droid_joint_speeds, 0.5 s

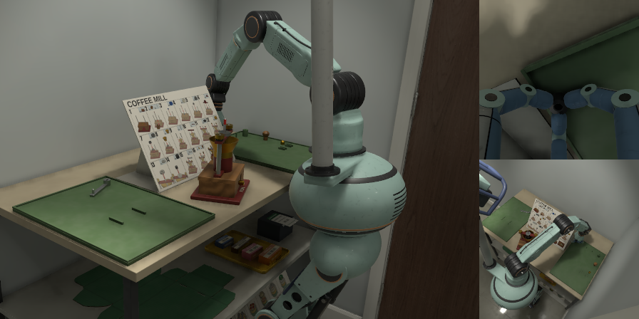R joints 18 52 79 13 45 117, 547 -158 15, 0 13 -99, -81 -58 -8, 16, tips 0 -16 131, 13 7 132, -14 8 132. Torso joints 287. Base. Camera -533 1267 563, 52 -79 -32, -82 -56 6

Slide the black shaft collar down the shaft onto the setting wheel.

[0.11, -0.28, 0.05, -0.04, 0.24, -0.05, 0.99, 0.000, 0.000, 0.000, 0.000, 0.000, 0.000, 0.000, 0.000, 0.000, 0.000, 0.000, 0.000, 0.000]
